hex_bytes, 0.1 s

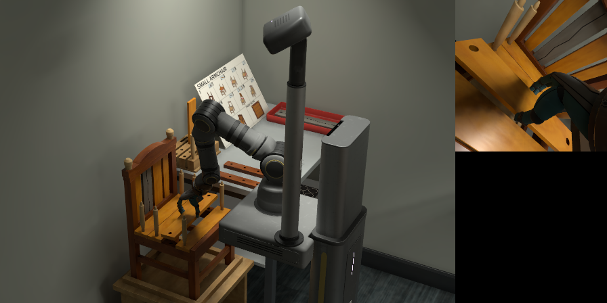R -138 1496 2300, 9 100 1, -87 8 49, 52, tips 13 8 105, 16 73 105, 3 73 105. Base. Camera 1782, 0 47 88, 100 0 0

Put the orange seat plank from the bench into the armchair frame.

80080080080080080087F800800800800800800800800800800800800
